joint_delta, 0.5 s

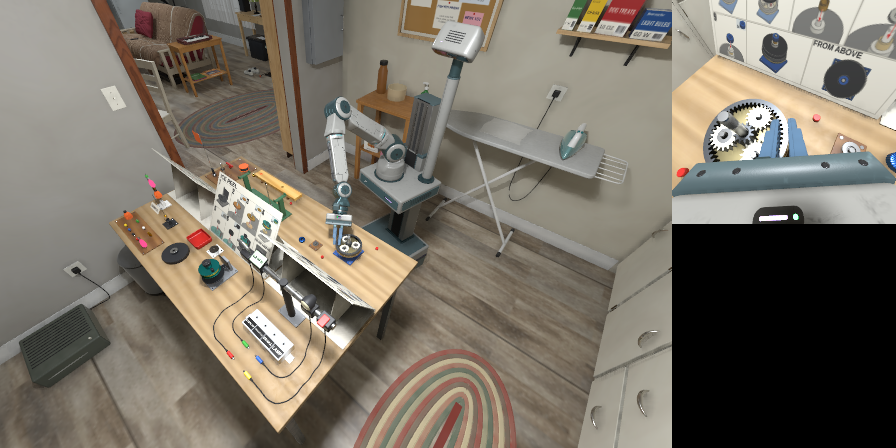R joints 22 48 52 118 20 -14 115, 587 270 889, 50 57 -66, 75 -66 0, 10. Torso joints 483. Base. Camera 1014 924 1811, -38 -58 -72, -84 55 -1

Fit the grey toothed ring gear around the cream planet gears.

R508508509502494494500490 B500500500
